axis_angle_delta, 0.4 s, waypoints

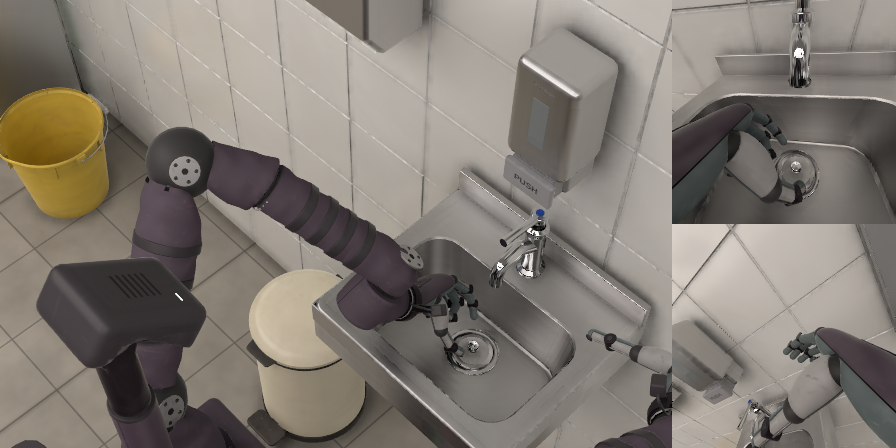R 569 -256 1145, 29 92 -27, 96 -29 4, 114, tips 15 -24 137, 21 109 141, 4 109 141, -13 110 136, -28 111 118. L 550 11 815, 22 -47 -85, -91 -42 0, 38, tips 15 -4 139, 15 -79 140, 7 -35 79, -9 -32 69, -22 -32 62. Camera -229 -599 2405, 39 46 -80, 73 -68 -4

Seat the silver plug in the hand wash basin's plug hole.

right position: 0.0 0.0 0.0; rotation: -0.51 -0.73 -0.45 0.1
left position: -3.6 2.8 8.3; rotation: -0.87 -0.46 0.17 5.1; thumb: 0.0 0.1 0.0; index: 0.0 0.0 0.0; middle: 0.0 0.0 0.1; ring: 0.0 0.0 0.0; little: 0.0 0.0 0.0
